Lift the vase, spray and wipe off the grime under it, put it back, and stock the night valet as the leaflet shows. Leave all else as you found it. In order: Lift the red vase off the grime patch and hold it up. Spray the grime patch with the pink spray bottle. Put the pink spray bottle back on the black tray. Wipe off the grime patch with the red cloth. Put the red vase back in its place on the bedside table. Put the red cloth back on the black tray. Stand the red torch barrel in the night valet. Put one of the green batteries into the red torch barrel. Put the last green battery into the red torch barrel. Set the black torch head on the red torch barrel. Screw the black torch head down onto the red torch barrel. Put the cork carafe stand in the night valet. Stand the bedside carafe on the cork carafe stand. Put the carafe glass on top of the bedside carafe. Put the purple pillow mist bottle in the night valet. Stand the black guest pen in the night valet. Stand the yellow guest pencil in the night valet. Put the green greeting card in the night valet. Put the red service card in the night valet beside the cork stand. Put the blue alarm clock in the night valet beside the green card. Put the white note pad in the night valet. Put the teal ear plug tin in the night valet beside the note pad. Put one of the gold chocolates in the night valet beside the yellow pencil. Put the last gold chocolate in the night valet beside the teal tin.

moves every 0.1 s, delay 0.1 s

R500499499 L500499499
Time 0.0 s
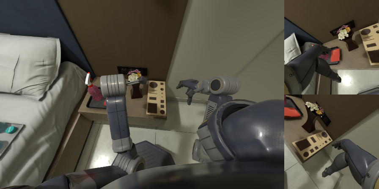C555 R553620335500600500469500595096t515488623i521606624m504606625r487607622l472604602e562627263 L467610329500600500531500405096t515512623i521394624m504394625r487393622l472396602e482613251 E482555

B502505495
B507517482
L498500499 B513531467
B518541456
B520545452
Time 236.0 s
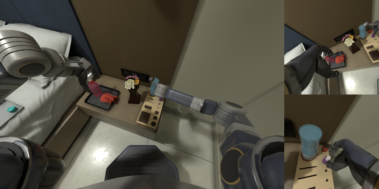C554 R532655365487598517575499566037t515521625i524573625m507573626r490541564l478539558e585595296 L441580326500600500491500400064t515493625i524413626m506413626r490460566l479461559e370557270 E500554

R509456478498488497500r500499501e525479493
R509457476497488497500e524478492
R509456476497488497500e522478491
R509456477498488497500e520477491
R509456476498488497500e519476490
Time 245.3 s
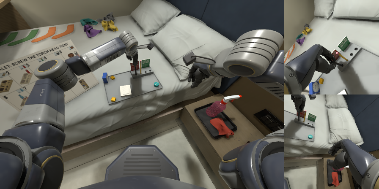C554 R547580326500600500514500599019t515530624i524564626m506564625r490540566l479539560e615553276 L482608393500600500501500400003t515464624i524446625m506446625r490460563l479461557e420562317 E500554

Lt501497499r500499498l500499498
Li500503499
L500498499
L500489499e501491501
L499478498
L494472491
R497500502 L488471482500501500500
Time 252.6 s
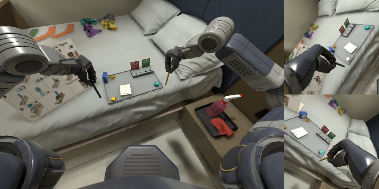C554 R530583348500600501455499589000t515537624i524552625m507551625r490541561l478540556e605560292 L440579326500600500492500400002t516463624i524446625m506446625r490459561l479460555e370556270 E500554

R533490458499493500500
R533490458499493500500
R530490461499493500500e515510459
R518494475499495500500
R506498491
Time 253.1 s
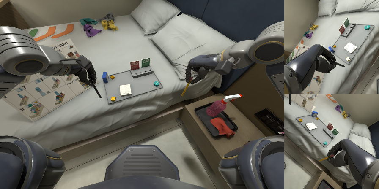C554 R547578327500600501444499583000t515537624i524552625m507551625r490541561l478540556e617567269 L440579326500600500492500400002t516463624i524446625m506446625r490459561l479460555e370556270 E500554

hold
hold
hold
hold
B499498498
B498492490
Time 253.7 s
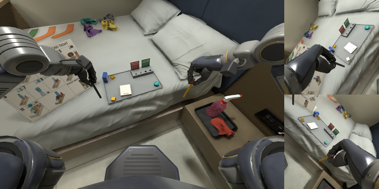C554 R547578326500600500443500582000t515537624i524552625m507551625r490541561l478540556e617567267 L440579326500600500492500400002t516463624i524446625m506446625r490459561l479460555e370556270 E500554

B495484479
B492475469
B490467459
B487460450
B485454442
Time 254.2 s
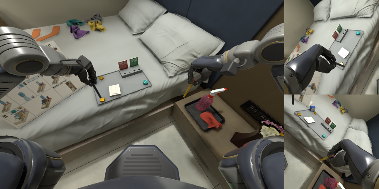C554 R548578326500600500443500582000t515537624i524552625m507551625r490541561l478540556e618567266 L440579326500600500492500400002t516463624i524446625m506446625r490459561l479460555e371556270 E500554

B483449436
B481446430
B479443426
B479441424
B479440423
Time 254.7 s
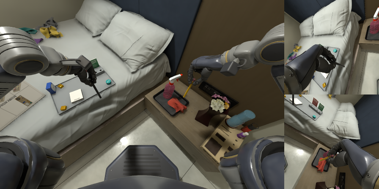C554 R547578326500600500443500582000t515537624i524552625m507551625r490541561l478540556e618567266 L440579326500600500492500400002t516463624i524446625m506446625r490459561l479460555e370556270 E500554

B479440423
B479442426
B480445430
B482449434
B484454440
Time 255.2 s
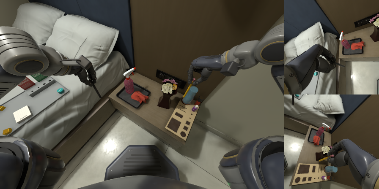C554 R547578326500600500443500582000t515537624i524552625m507551625r490541561l478540556e617567266 L440579326500600500492500400002t516463624i524446625m506446625r490459561l479460555e370556270 E500554

B487460448
B489466457
B492473467
B495482477
B497490487
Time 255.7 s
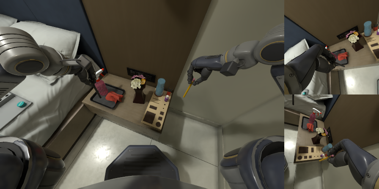C554 R547578326500600500443500582000t515537624i524552625m507551625r490541561l478540556e617567267 L440579326500600500492500400002t516463624i524446625m506446625r490459561l479460555e369556270 E500554

hold
hold
hold
hold
hold
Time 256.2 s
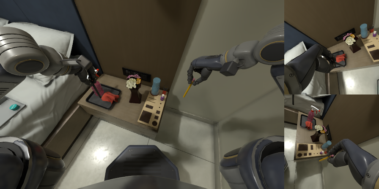C554 R547578326500600500443500582000t515537624i524552625m507551625r490541561l478540556e618567267 L440579326500600500492500400002t516463624i524446625m506446625r490459561l479460555e370556270 E500554

R522499496 L519511505
R543499493 L537522512500499500500
R552501492e504516462 L544526514
R548500492 L543526514500499500500
R528499494 L543525514501499499500
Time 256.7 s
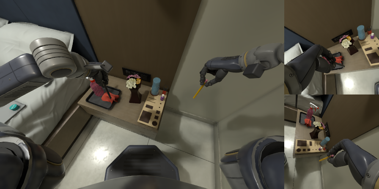C554 R562579324500600500443500582000t515537624i524552625m507551625r490541561l478540556e619573255 L453587330500600500493500400002t516463624i524446625m506446625r490459561l479460555e377555284 E500554

L543525514501499499500e535502541
L542526514501499500500e537502538
R499499499e500500503 L542526514501499500500e540507533
Re500499500 L542525513500499499500e541511529
L542525513500499499500e543511525
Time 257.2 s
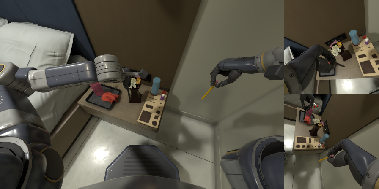C554 R570578322500600500443500582000t515537624i524552625m507551625r490541561l478540556e619574251 L477601339500600500495500400002t516463624i524446625m506446625r490459561l479460555e397557306 E500554

L542525514501499500500
L542525514501499500500
L542525513500499499500
L542526513500499499500e543511510
L541525514501499499500
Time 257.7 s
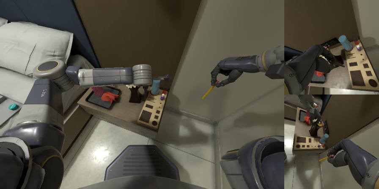C554 R570577322500600500443500582000t515537624i524552625m507551625r490541561l478540556e619573251 L501615347500600500497500400002t516463624i524446625m506446625r490459561l479460555e421563317 E500554

L541525514501499499500
L542526514
L541525514500499500500e545510498
L533527511e538511495
L523528508501499499500e527512494
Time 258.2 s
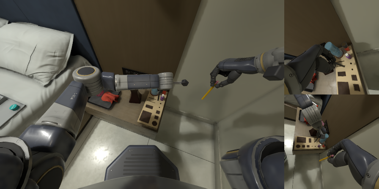C554 R569578322500600500443500582000t515537624i524552625m507551625r490541561l478540556e618574251 L525631355500600500498500400002t516463624i524446625m506446625r490459561l479460555e446571319 E500554

L511519504
L502507501
L499501500
hold
hold
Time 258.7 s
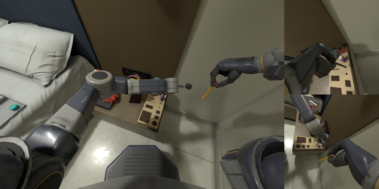C554 R569578322500600500443500582000t515537624i524552625m507551625r490541561l478540556e618574251 L531640357501600500499500400002t516463624i524446625m506446625r490459561l479460555e453574317 E500554

hold
hold
R498499500 L498499500
hold
R498500499 L499499499
hold
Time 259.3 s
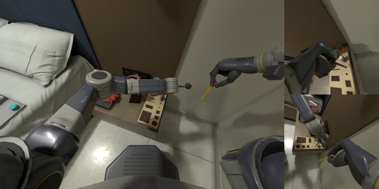C554 R569578323500600500443500582000t515537624i524552625m507551625r490541561l478540556e618574251 L531640357501600501499501400002t516463624i524446625m506446625r490459561l479460555e453574317 E500554

R499499499
L499501499
L500511499501500501500
L500521498502500502500
L500518498502500502500
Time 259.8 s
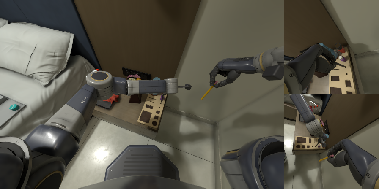C554 R569578322500600500443500582000t515537624i524552625m507551625r490541561l478540556e618574251 L531642357500600501499501400002t516463624i524446625m506446625r490459561l479460555e454576317 E500554

L500510499
L500504499
L499502499
L499501500
L499501500
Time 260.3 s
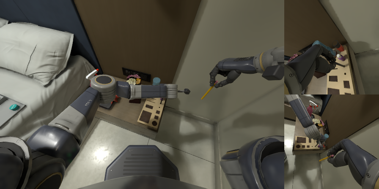C554 R569578322500600500443500582000t515537624i524552625m507551625r490541561l478540556e618574251 L531648357498600503499503400002t516463624i524446625m506446625r490459561l479460555e455579315 E500554

L500502499
L500503499
hold
hold
hold
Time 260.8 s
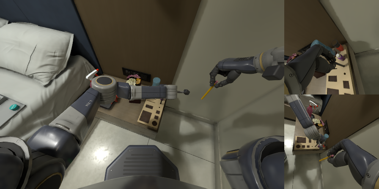C554 R569578322500600500443500582000t515537624i524552625m507551625r490541561l478540556e618574251 L531650357498600503499503400002t516463624i524446625m506446625r490459561l479460555e456579315 E500554

L499504499
L499510499
L499512499e504503498
L499511500
L500507500
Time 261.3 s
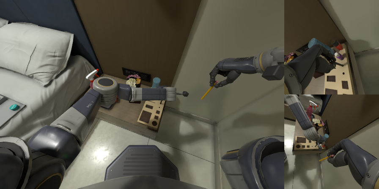C554 R569578322500600500443500582000t515537624i524552625m507551625r490541561l478540556e618574251 L531654357498600503499503400002t516463624i524446625m506446625r490459561l479460555e456581315 E500554

L500504499t501497499i499502499
Lt500499500i500501500m500501500
Lt500501500i500499500m500499500
Lt500502500i500498500m500497500
L499500500t500504500i500496500m500496500
Lt500505500i500495500m500495500
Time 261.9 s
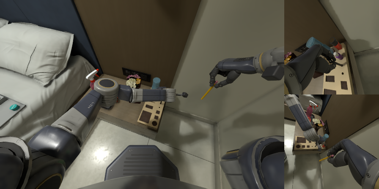C554 R569579322500600500443500582000t515537624i524552625m507551625r490541561l478540556e618574251 L531656357498600503499503400005t515465624i524445625m506445625r490459561l479460555e457582314 E500554

Lt500505500i500492500m500492500r500500502l500500502
Lt500502500m500494500r500501503
Lt500501500
Lr500500502l500500502
L499495499r500500502
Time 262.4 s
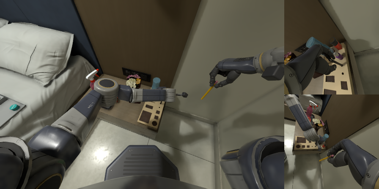C554 R569579322500600500443500582000t515537624i524552625m507551625r490541561l478540556e618574251 L531656357498600503499503400018t515470624i524436625m506437625r490460563l479460557e457582314 E500554

L498477498r500500502
L494459498r500500502l500501501e488481509
L481456494e475479511
R497502501500499500500 L469463489e464484509
R487516507500496500500 L462468487l501500501e459486506
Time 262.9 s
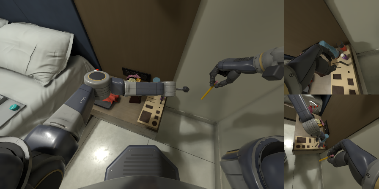C554 R569578323500600500443500582000t515537624i524552625m507551625r490541561l478540556e618574251 L525640355498600503499503400019t515470624i524436625m506436625r490460566l478461559e450575317 E500554

R476531514500493500500 L459470486499500500500e458486503
R471538517500492500500 L458472485e457486500
R470538518500492500500 L458472485499499500500
R470538517500491500500 L458471486
R471538517500491500500e488517517 L458471486499500500500e458486490
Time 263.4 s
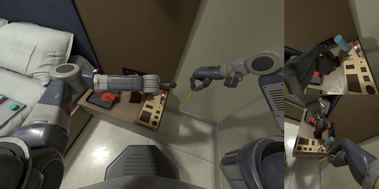C554 R555596331500600499432500573000t515537624i524552625m507551625r490541561l478540556e615582259 L503623347499600503500503400019t515470624i524436625m506436625r490460566l479461560e427567318 E500554

R471538517501492500500e488515517 L458472485e458485486
R471538517501492500500e486516518 L459472485499500500500e459486484
R471538517500492500500e484516520 L458472485e459486481
R471537518500492500500e484514520 L458471486499500500500e459486477
R471538518501491501500e483513520 L459472486e460488473
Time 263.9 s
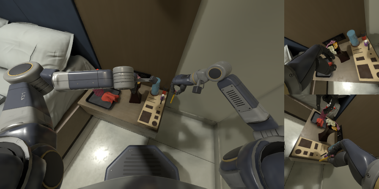C554 R539619341500600498421501561000t515537624i524552625m507551625r490541561l478540556e607592269 L480608339499600502500502400019t515470624i524436625m506436625r490460566l479461560e404560311 E500554

R473538517501491501500 L459472485499500500500e462489470
R478537513500494500500 L459471485e464489465
R484534508500496500500 L459471486e465492462
R492522504 L460472486499500500500e469495460
R498508501501499500500 L460472486e471497457
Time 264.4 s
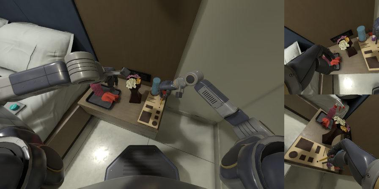C554 R528639348499600498414501550000t515537624i524552625m507551625r490541561l478540556e599598278 L457592332500600501500501400019t515470624i524436625m506436625r490460566l479461560e383554292 E500554

L459471485
R501499499 L462473486
L477484492
hold
hold
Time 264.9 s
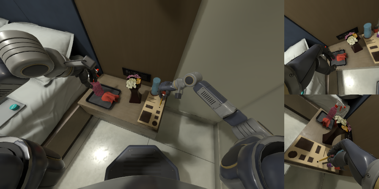C554 R528640349499600499413500550000t515537624i524552625m507551625r490541561l478540556e598599278 L440580326500600501500501400019t515470624i524436625m506436625r490460566l479461560e371554271 E500554

hold
L500499499
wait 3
L501500499
hold
L501500499
hold
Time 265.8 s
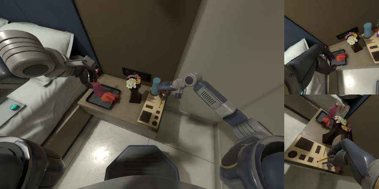C554 R528640349499600499413500550000t515537624i524552625m507551625r490541561l478540556e598599278 L440580326500600500500500400019t515470624i524436625m506436625r490460566l479461560e371554271 E500554

hold
R501512499
R501523499
R501519499
R501509499
R500504499500501500500
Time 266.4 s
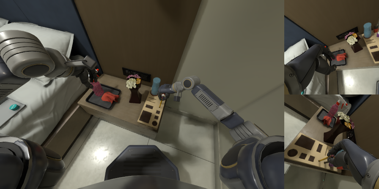C554 R528647349499600498413500550000t515537624i524552625m507551625r490541561l478540556e597602276 L440580326500600500500500400019t515470624i524436625m506436625r490460566l479461560e371554272 E500554

R500502500
R500502500
R500502499
R500502499
R500502500
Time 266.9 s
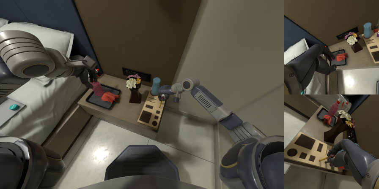C554 R528649348499600498414500551000t515537624i524552625m507551625r490541561l478540556e596603275 L440580326500600500500500400019t515470624i524436625m506436625r490460566l479461560e371554272 E500554

R500502499
hold
hold
hold
hold
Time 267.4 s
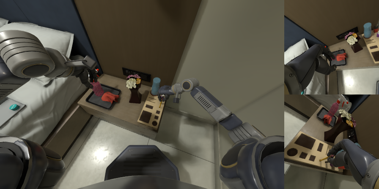C554 R528650348499600498414500551000t515537624i524552625m507551625r490541561l478540556e596604275 L440580326500600500500500400019t515470624i524436625m506436625r490460566l479461560e371554272 E500554

R500505500
R500510500
R500512499
R500511499
R500508500
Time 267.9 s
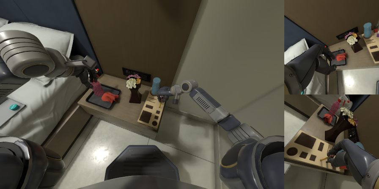C554 R528653348499600498414500551000t515537624i524552625m507551625r490541561l478540556e595605274 L440580326500600500500500400019t515470624i524436625m506436625r490460566l479461560e371554272 E500554

R500504500
Rt501501499i500501500m500502500r500500501l501499501
Rt500497500i501506500m500507500r500500502l500500502
Rt500494500i500512501m500511500r500500503l500500502
Rt500494500i500510500m500510500l500500502
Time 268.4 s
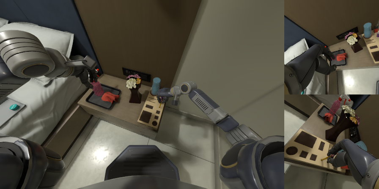C554 R528656349499600498414500551001t515537624i524554625m507553625r490541562l479540556e594606274 L440580326500600500500500400019t515470624i524436625m506436625r490460566l479461560e371554272 E500554

Ri499506500r500500502
hold
Rr500499501l500499501
R500496499r500499501
R501477498e507490504
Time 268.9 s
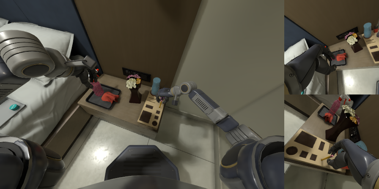C554 R528656349499600498414500551017t515531624i524563626m507563625r490541565l478540559e594606274 L440580326500600500500500400019t515470624i524436625m506436625r490460566l479461560e371554272 E500554

R503457497e512483506
R506449492500505500500e514484501
R510450487500511500500e516487493
R514451484500513500500e516487490
R515452483500513500500e515486491
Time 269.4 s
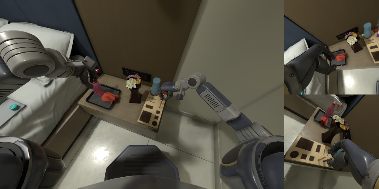C554 R531635345499600499418500558017t515531624i524563626m507563625r490540566l478539559e601599273 L440580326500600500500500400019t515470624i524436625m506436625r490460566l479461560e371554272 E500554

R515453483500513500500e514484493
R514453483500513500500e514481496
R514452482500513499500
R514453482500513499500
R514453483500513500500
